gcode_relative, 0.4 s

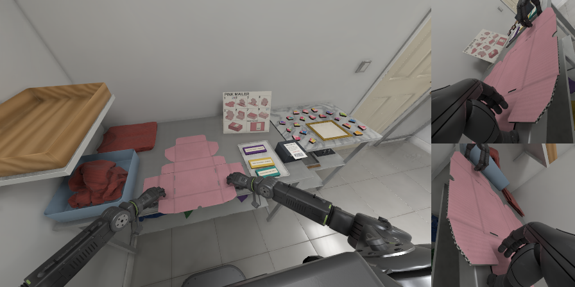R 469 -181 859, 33 13 -94, 60 74 31, 35, tips 13 17 104, 18 64 105, 3 64 105, -10 64 102, -23 66 92. L 471 179 859, 33 -13 -94, -60 74 -31, 34, tips 12 -17 104, 18 -64 105, 3 -64 105, -10 -64 102, -23 -66 92. Base. Camera 131 -17 1522, 69 -15 -71, -21 -98 0

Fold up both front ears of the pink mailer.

T1 G91 G1 X-4.7 Y20.7 Z9.7 A0.0 B0.0 C0.0 S36.6
T1 M100 (thumb) -0.3 -0.9 0.9
T2 G91 G1 X-4.6 Y-18.9 Z10.1 A0.0 B0.0 C0.0 S37.2
T2 M100 (thumb) -0.8 2.1 1.0
